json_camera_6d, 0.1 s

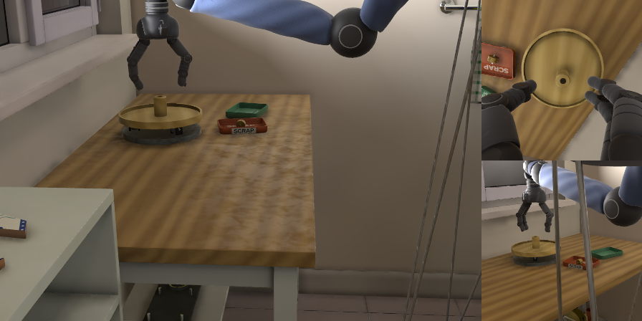R -215 -214 1747, 1 95 30, -97 8 -25, 93, tips 0 -59 177, 15 57 178, -15 57 178. Base. Camera 1255, -1 -95 -30
{"arm": {"position": [-0.215, -0.214, 1.747], "rotation": [0.260, 0.291, -0.921, -0.966, 0.085, -0.246], "gripper": 0.093, "thumb": [0.000, -0.059, 0.177], "index": [0.015, 0.057, 0.178], "middle": [-0.015, 0.057, 0.178]}, "base": [0.000, 0.000, 0.000]}

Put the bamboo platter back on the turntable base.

{"arm": {"position": [-0.216, -0.246, 1.737], "rotation": [0.260, 0.288, -0.922, -0.966, 0.088, -0.244], "gripper": 0.099, "thumb": [0.000, -0.062, 0.176], "index": [0.015, 0.059, 0.177], "middle": [-0.015, 0.060, 0.178]}, "base": [0.000, 0.000, 0.000]}
